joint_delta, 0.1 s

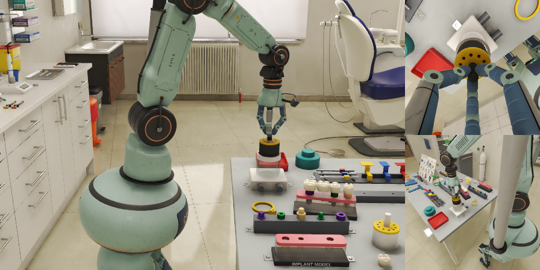R joints -30 5 118 -5 51 -168, 330 191 1052, 0 0 -100, -93 -36 0, 9, tips 0 -12 146, 11 6 146, -11 6 146. Torso joints 285. Base. Camera 271 -1322 1540, -10 94 -32, 99 11 0

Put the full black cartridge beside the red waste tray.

R480490458501555516510t500522486i470483476m529483476 B500500500
